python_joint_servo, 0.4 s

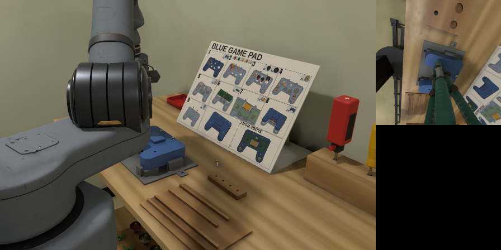R joints 4 -45 43 87 -15 59 -104, 534 268 84, 0 0 -100, 78 63 0, 8. Torso joints 695. Base. Camera -113 -379 486, 75 53 -41, 58 -82 0
arm.servo_j([0.070, -0.787, 0.743, 1.519, -0.268, 1.028, -1.817])
arm.gripper.move(0.008)
torso.move(0.695)
base.move(0.000, 0.000, 0.000)

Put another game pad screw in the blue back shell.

arm.servo_j([0.071, -0.794, 0.771, 1.527, -0.265, 0.986, -1.785])
arm.gripper.move(0.005)
